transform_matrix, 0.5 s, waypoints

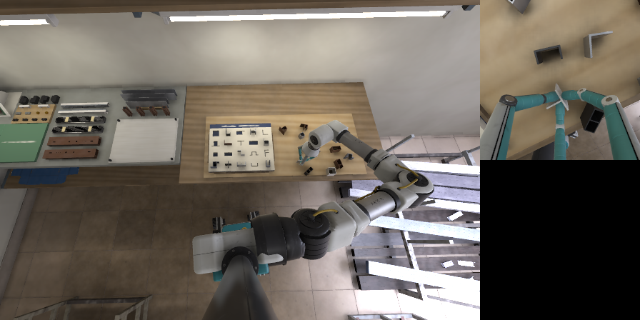R 396 -417 883, 0 0 -100, -92 -39 0, 3, tips 0 -7 199, 8 5 199, -6 4 199. Base. Camera 31 -20 1975, 36 -5 -93, -14 -99 -1
matrix: 0.395 -0.919 -0.002 0.396 -0.919 -0.395 0.000 -0.417 -0.001 0.001 -1.000 0.883; gripper: 0.003; thumb: 0.000 -0.007 0.199; index: 0.008 0.005 0.199; middle: -0.006 0.004 0.199
base: 0.000 0.000 0.000

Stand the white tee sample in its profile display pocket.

matrix: 0.634 -0.774 0.000 0.427 -0.774 -0.634 -0.007 -0.360 0.006 0.004 -1.000 0.937; gripper: 0.000; thumb: 0.000 -0.004 0.198; index: 0.003 0.002 0.197; middle: -0.001 0.001 0.197
